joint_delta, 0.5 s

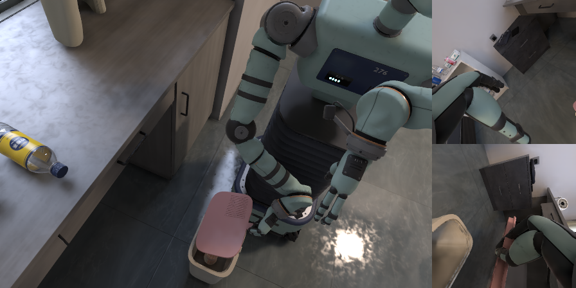R joints 54 12 -87 71 40 -121 129, 444 -90 509, 2 -55 -84, 99 -13 10, 0, tips 11 37 102, 15 43 103, 5 38 52. L joints 137 42 -100 111 103 -83 125, 507 -16 945, -1 0 -100, -100 0 1, 81, tips 13 10 103, 18 -89 104, 3 -89 105. Torso joints 135. Camera 844 -186 1433, -58 -12 -80, -37 92 13

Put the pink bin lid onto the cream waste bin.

R504533548590504394531500t502516492i502484492m500500500 L584523512541543463535500 T448
